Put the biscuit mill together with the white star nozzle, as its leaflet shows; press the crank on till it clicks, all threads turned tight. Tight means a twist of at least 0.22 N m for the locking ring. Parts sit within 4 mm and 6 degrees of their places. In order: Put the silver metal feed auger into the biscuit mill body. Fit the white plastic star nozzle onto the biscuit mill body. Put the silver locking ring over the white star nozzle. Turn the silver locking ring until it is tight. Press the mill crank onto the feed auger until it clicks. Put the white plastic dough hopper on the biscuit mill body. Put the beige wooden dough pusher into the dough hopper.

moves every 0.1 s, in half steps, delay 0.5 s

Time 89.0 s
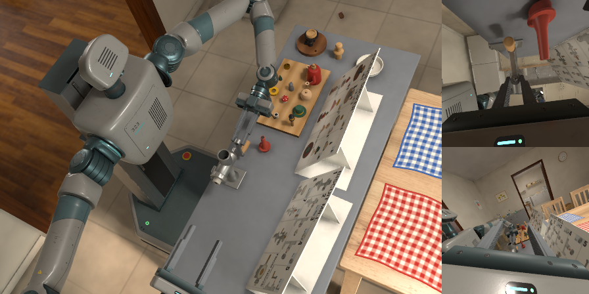C560 R436772335547500588574555460070e322779296 L447843439453521414588501452025e472811579

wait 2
L497498492
L493498485498502500500
L488498480
L488498480e511522484
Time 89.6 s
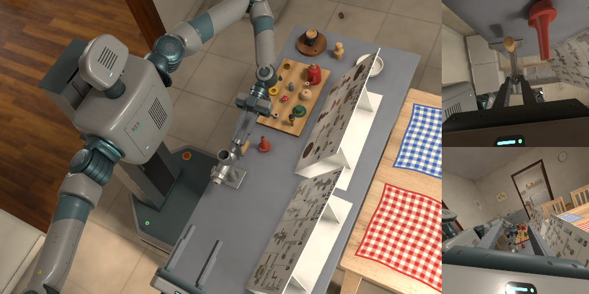C560 R436772335547500588574555460070e321779296 L447844439454522414588501453025e472811579

L486498480e513518480
L487498482
L489496482
L489498482
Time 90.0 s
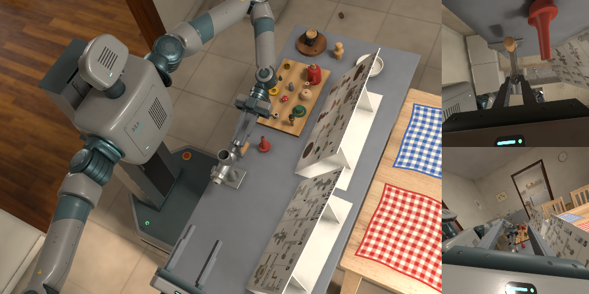C560 R436772335547500588574555460070e321779296 L446844437453521414588501452025e473811578

L489498484
L490498488
L490498488
L490498488
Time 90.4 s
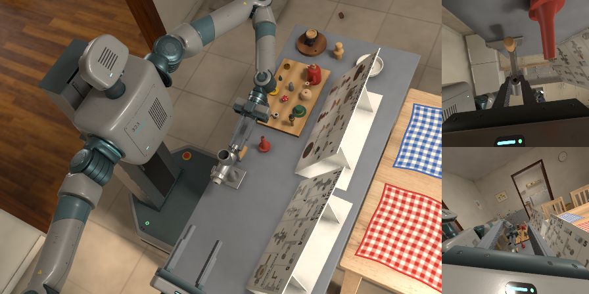C560 R436772335547500588574555460070e321779296 L445844433453521414588501452025e475814575

L492498487
hold
L492498487
hold
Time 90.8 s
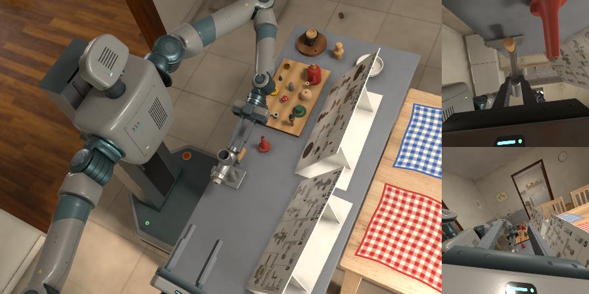C560 R436772336547500588574555460070e322779296 L443844431453521414588501452025e477815573

hold
L492498489
L495498493
L498498498
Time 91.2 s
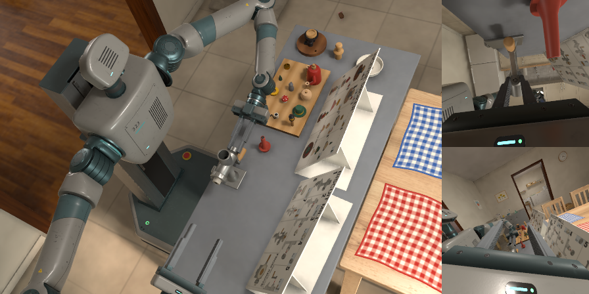C560 R436772336547500588574555460070e322779296 L443844431453521414588501452025e477815572

L501498504
L501498508
L504498510
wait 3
L500498502
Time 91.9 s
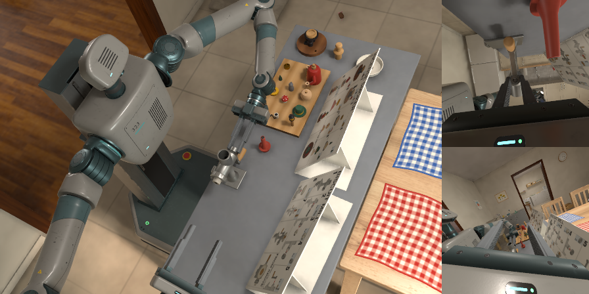C560 R436772335547500588574555460070e321779296 L443844431453521414588501452025e477815573

L498498500
hold
L498498500500500500515
hold
hold
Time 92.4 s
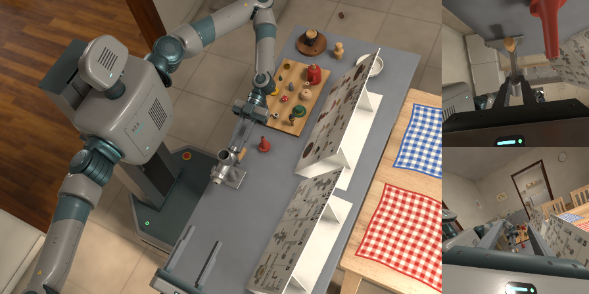C560 R436773335547500588574555460070e321779296 L444844432453521414588501452025e476815573

hold
hold
hold
L501498508
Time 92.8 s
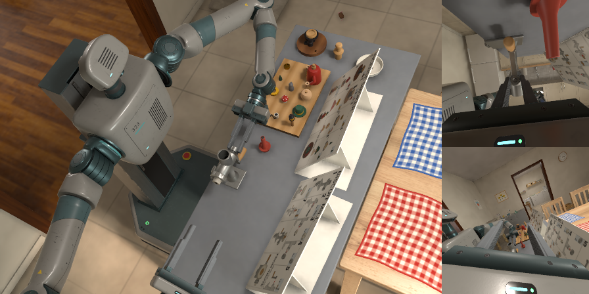C560 R436772335547500588574555460070e322779296 L444844432453521414588501452040e476815573

L507496517
L518490531
L528484546502498498500
L543476562507498493500
L560470575512498488500
L574468585515498483500
L585470591517498481500
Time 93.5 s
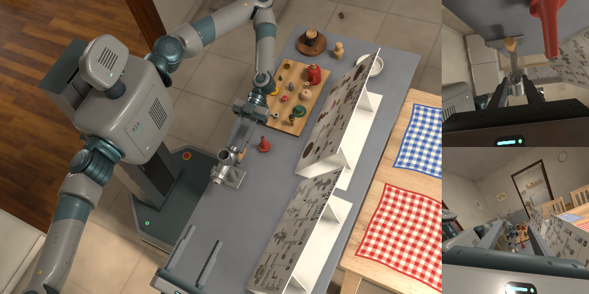C560 R436773335547500588574555460070e321779296 L444843432453521414588501452040e476814574

L591472592517498479500
L595476593519496479500
L599482590521496478500
L601488590523496478500
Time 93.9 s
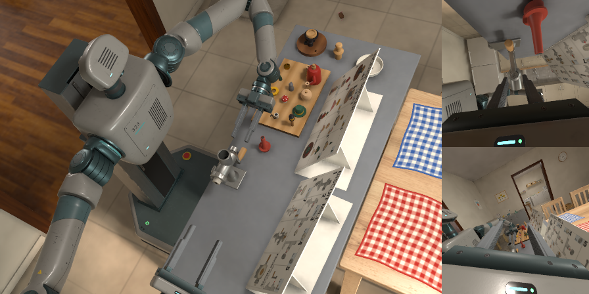C560 R436772335547500588574555460070e321779296 L451840442455526415588499453040e469808583

L605490589525498477500
L605494589528498477540
L607496589530498476540
L607498589532498476540
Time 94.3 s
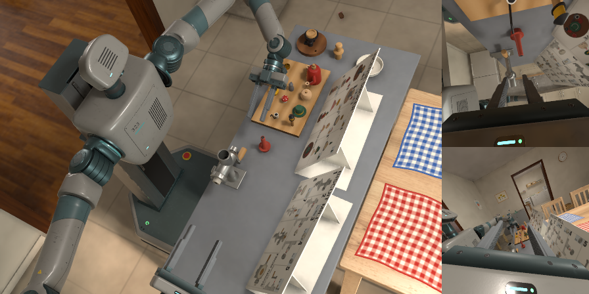C560 R436772335547500588574555460070e321779296 L467835458460540417589493454040e460798592

L609498591534498476540
L607500591537500477539
L607500591537500479500e540498471
Re504498499 L607500591537502479500e541494467
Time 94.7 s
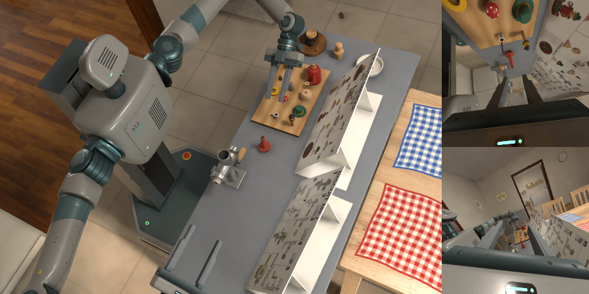C560 R436772335547500588574555460070e322779296 L485833474468556424588488454048e457794595

L609500591535504480500
L609502589531506482500
L610504584528506485500
L611510580526508485500
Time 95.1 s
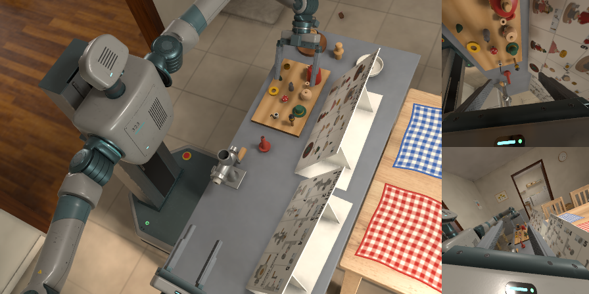C560 R436772336547500588574555460070e322779296 L504833491478574436587485452127e459794593

L616520571524512486500
Re504502499 L618532559526516485500e566498426
L621546542528518485500e574498412
L620556526532520484500e574496402
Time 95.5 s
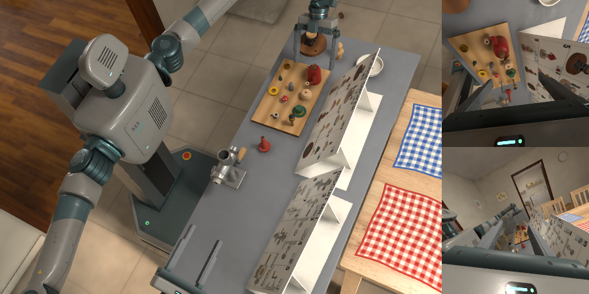C560 R436772336547500588574555460070e321779296 L524833507486587453584486448127e466793587

L616566512534522484500
L608568504534522484500
L595564498532522484500
L580558494528520487500
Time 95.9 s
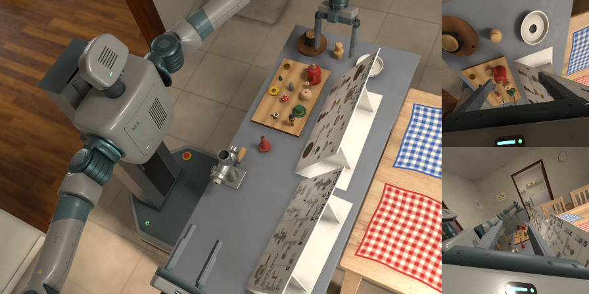C560 R436772336547500588574555460070e321779296 L544836520490594466579487440127e476794577

L558548494523514490500
L534540494515510493500
L516528497
L504518499
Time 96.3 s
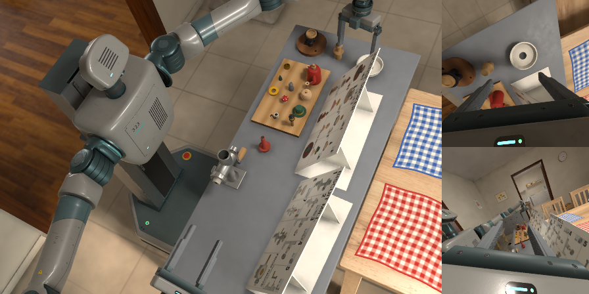C560 R436772335547500588574555460070e321779296 L564847524494599485570493429127e488793560

L502510500
L500504498
hold
hold
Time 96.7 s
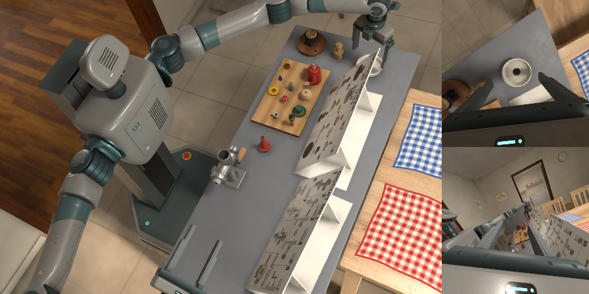C560 R436773335547500588574555460070e321779296 L576856523498600499563500422127e494795546

hold
L496510501
L498524500
L498538500
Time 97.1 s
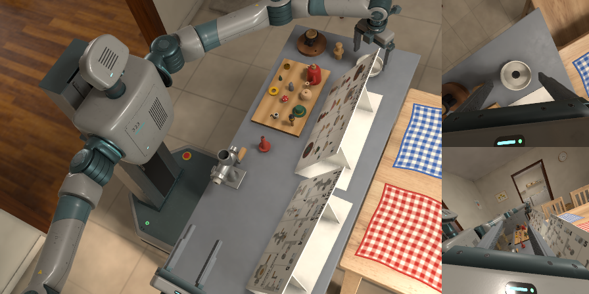C560 R436772336547500588574555460070e321779296 L577859523499600500562500422127e495796545

L498544500500500498500
L498538500
L496532501
L498520500
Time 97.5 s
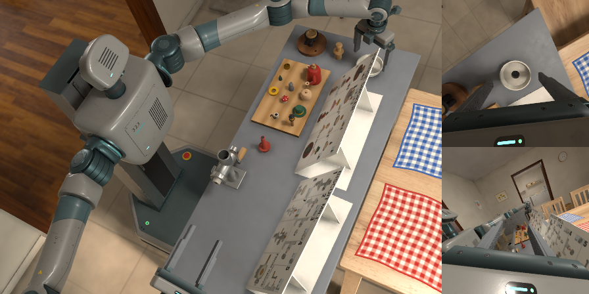C560 R436772335547500588574555460070e321779296 L577859523499600500562500422127e495797545

L498512500
hold
L498500498
L498498500500502500460
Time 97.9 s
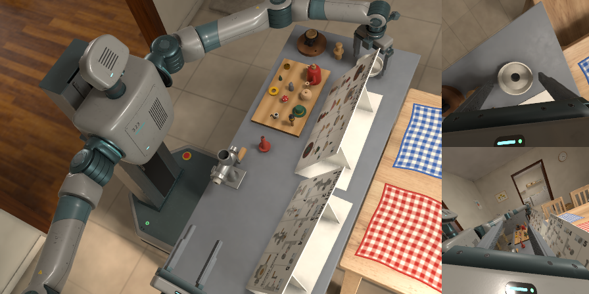C560 R436772335547500588574555460070e321779296 L577867523500600500562500422127e494800546

L498498500500502500460
L496498501500500500460
L496498501500500500490
L498498500500500500490
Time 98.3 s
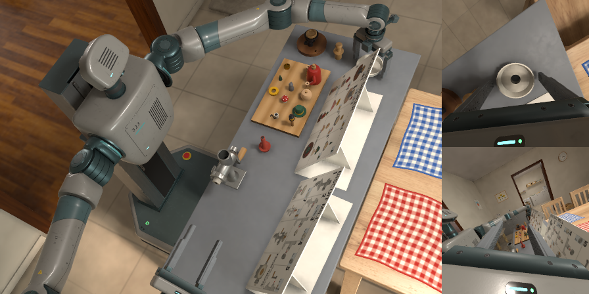C560 R436772335547500588574555460070e321779296 L577870523500600500562500422127e494802546

L498498500500500500490
hold
hold
hold
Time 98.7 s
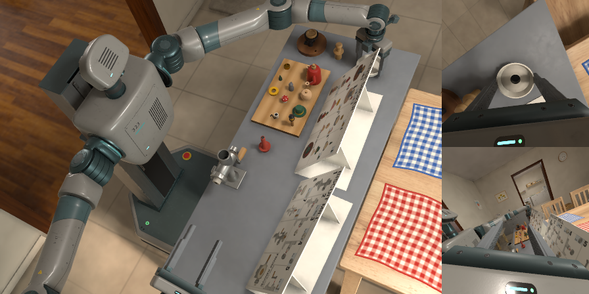C560 R436772335547500588574555460070e321779296 L577870523500600500562500421098e494802546

hold
L498490500
L498482500
L496466501
L492454501498502498500
L472440505493504497500e482474546
L451430509489506496500
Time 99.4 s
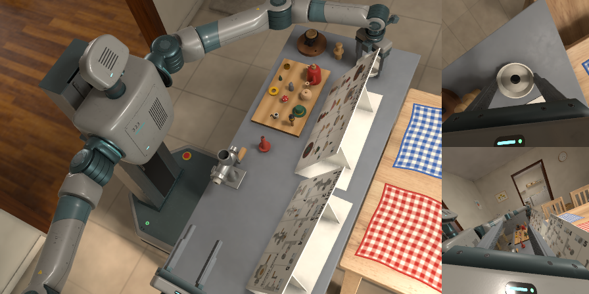C560 R436772335547500588574555460070e321779296 L577870523500600500562500421098e494802546

L429420510485508495500
L414412509483508497500
L407408502485508496500
L402408497487508496500
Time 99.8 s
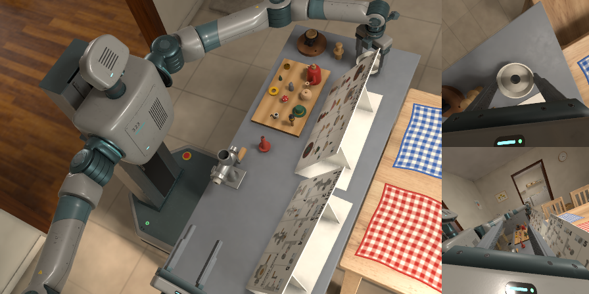C560 R436772335547500588574555460070e321779296 L576864523501600499561499421098e494800547

L400412485487510496500
L398416473487510498500
L397426457489508498500
L396436441492508499500
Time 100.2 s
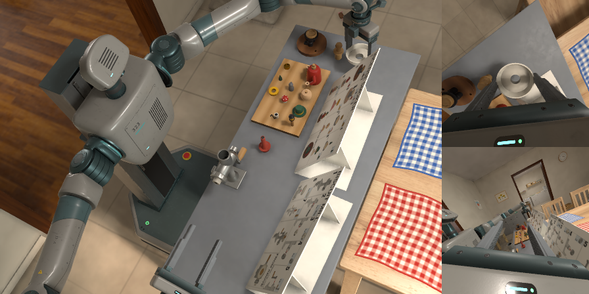C560 R436772336547500588574555460070e321780296 L564850524504600492557491419098e486796563

L398450426494508499500
L402458415494508501500e496488503
L405468409496506501500
L407472407
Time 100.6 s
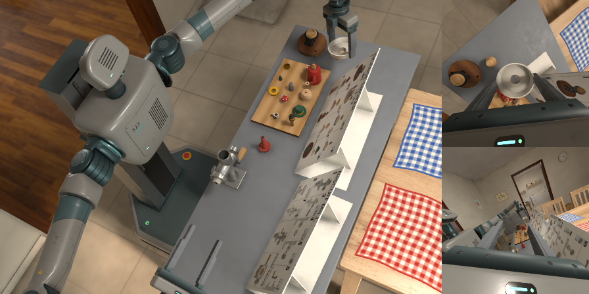C560 R436772336547500588574555460070e321780296 L547835521507599484553483417098e476792577

L404478405498504500500
L406480405500504502500
L406480405
L406482405502504502500e545486444
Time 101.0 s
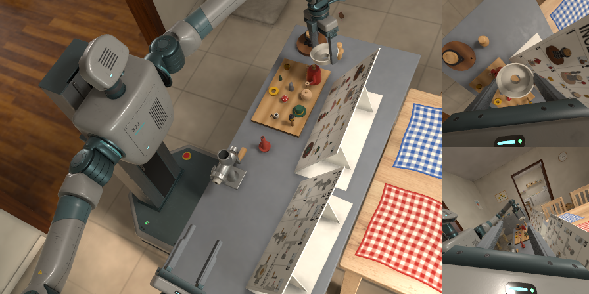C560 R436772335547500588574555460070e322780296 L532827510508598481549480415098e472791581

L404482405502504502500e548480435
L404484405503504504500e551476422
L406484405505504503500
L408486404505504503500
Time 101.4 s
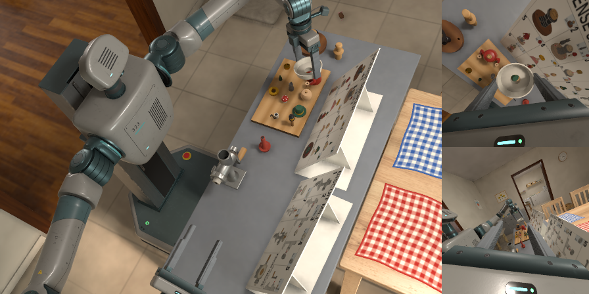C560 R436772335547500588574555460070e322780296 L514823491508598481547480414098e475789577

L408488404505506503500
L408488404507506503500
L407488407507508503500
L409488406507508503500e535458362
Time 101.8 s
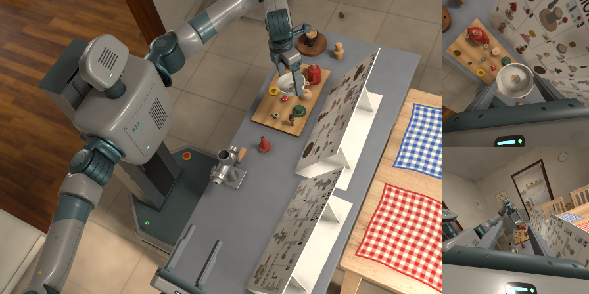C560 R436772335547500588574555460070e321779296 L497820475507598483546482413098e484786567

L409488406507510503500e522438368
L411488406509510503500e513432364
L411488408509512505500e504440361
L416490413509512505500e500462362
